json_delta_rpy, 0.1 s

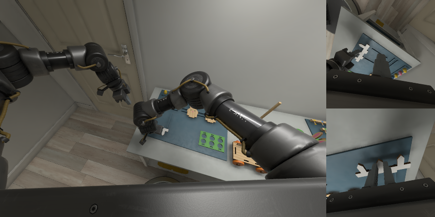R 460 35 65, 32 -12 -94, 33 94 0, 15. L 559 176 222, 2 -21 -98, 100 8 0, 0. Base. Camera 124 -2 750, 59 -2 -81, -3 -100 0

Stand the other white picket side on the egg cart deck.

{"right": {"grip": 0.00}, "base": {"forward": 0.0, "left": 0.0, "turn_left": -0.2}}
